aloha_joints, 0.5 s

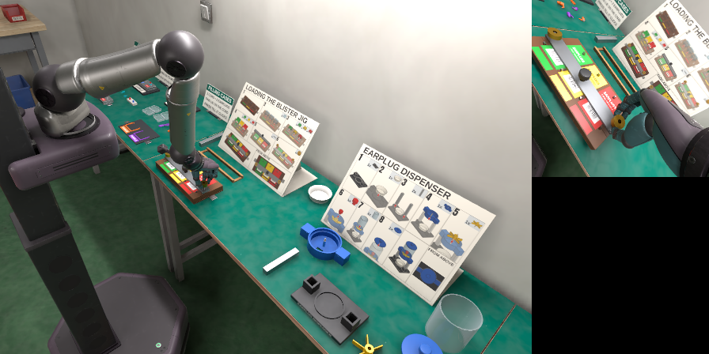R joints 52 70 19 120 -40 -27 -33, 396 -85 864, 0 0 -100, 91 42 0, 20, tips 15 30 124, 24 65 125, 6 66 125, -10 43 56, -22 42 51. Torso joints 864. Base. Camera -114 -956 1683, 54 57 -62, 76 -65 5
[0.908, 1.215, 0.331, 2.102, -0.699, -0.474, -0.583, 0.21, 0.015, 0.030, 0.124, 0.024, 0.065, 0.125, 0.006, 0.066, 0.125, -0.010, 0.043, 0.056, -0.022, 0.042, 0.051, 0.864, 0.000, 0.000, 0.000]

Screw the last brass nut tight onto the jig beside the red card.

[0.902, 1.243, 0.321, 2.084, -0.700, -0.485, -0.589, 0.05, 0.015, 0.045, 0.119, 0.023, 0.057, 0.123, 0.005, 0.058, 0.122, -0.010, 0.043, 0.056, -0.022, 0.042, 0.051, 0.864, 0.000, 0.000, 0.000]
